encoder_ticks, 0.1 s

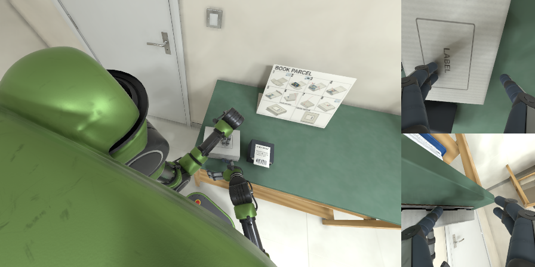R joints -51 -19 114 -18 -45 -91, 318 134 29, 3 74 -67, -97 17 15, 95, tips 0 -56 146, 12 56 146, -12 55 147. L joints -6 1 111 -22 -82 -144, 499 208 50, -6 -4 -100, 84 53 -7, 115, tips 0 68 144, 12 -63 146, -12 -64 147. Torso joints 621. Base. Camera 81 43 809, 37 32 -87, 65 -76 0
1465,1832,3347,1841,1534,1018,95,0,-56,146,12,56,146,-12,55,147,1975,2055,3310,1802,1111,409,115,0,68,144,12,-63,146,-12,-64,147,621,0,0,2048

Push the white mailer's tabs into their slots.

1469,1844,3340,1847,1532,1011,95,0,-56,146,12,56,146,-12,55,147,1994,2077,3275,1849,1071,392,109,0,63,145,12,-62,146,-12,-62,147,621,0,0,2048
